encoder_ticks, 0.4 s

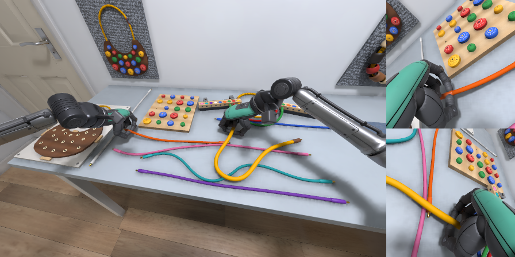R joints 78 34 -57 90 81 -71 -26, 584 -44 8, 0 0 -100, 32 95 0, 1, tips 18 35 105, 19 56 107, 7 45 63, -10 42 56, -22 42 51. L joints 49 86 -38 123 58 -55 43, 532 327 18, 6 0 -100, -100 3 -6, 0, tips 16 -38 105, 20 -56 107, 7 -45 63, -10 -43 56, -22 -42 51. Torso joints 125. Base. Head 10 27. Camera 217 16 379, 70 16 -69, 17 -98 -5
2932,2429,1397,3074,2969,1243,1756,1,18,35,105,19,56,107,7,45,63,-10,42,56,-22,42,51,2607,3027,1618,3451,2703,1423,2540,0,16,-38,105,20,-56,107,7,-45,63,-10,-43,56,-22,-42,51,125,0,0,2048,2164,2357

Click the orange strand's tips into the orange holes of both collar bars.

2931,2429,1397,3073,2969,1244,1755,0,19,48,99,22,43,99,7,45,63,-10,43,56,-22,42,51,2592,3104,1619,3328,2909,1600,2271,0,19,-50,98,21,-44,100,7,-45,63,-10,-43,56,-22,-42,50,125,0,0,2048,2165,2357
